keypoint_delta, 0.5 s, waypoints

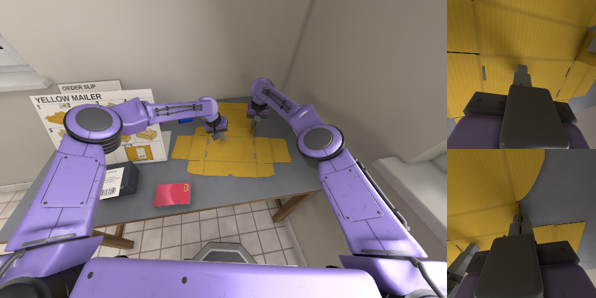R 155 523 565, 1 100 8, 100 0 -5, 7. L -4 539 500, 28 95 15, 96 -27 -9, 0. Base. Camera 565, 0 79 62, 100 0 0

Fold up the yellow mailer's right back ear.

R524501481504500499495500502 L527498473499500504499500502 B500500500
